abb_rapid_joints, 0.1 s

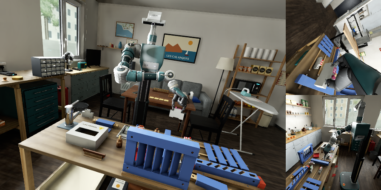R joints 61 6 -84 100 32 -68 18, 464 218 228, 33 -11 -94, 34 94 1, 26, tips 16 18 124, 15 72 125, 6 45 63, -10 43 56, -22 41 51. Torso joints 895. Base. Camera 1298 -55 546, -96 4 -29, -1 99 14
MoveAbsJ [61.3,6.1,-83.8,100.0,31.5,-68.2,17.8], vmax, fine, tool0;
g_MoveTo 25.9;
Set_thumb [15.9,17.8,124.4];
Set_index [14.8,72.3,125.4];
Set_middle [6.3,45.1,62.6];
Set_ring [-10.0,42.9,55.9];
Set_little [-21.7,41.5,51.2];
Set_torso [895.4];
Set_base [0.0,0.0,0.0];

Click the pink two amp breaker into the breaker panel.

MoveAbsJ [59.5,8.9,-82.7,104.6,26.4,-75.2,25.9], vmax, fine, tool0;
g_MoveTo 10.7;
Set_thumb [17.0,35.3,121.2];
Set_index [17.5,55.7,122.0];
Set_middle [6.3,45.1,62.5];
Set_ring [-10.2,43.2,55.7];
Set_little [-21.4,41.5,51.2];
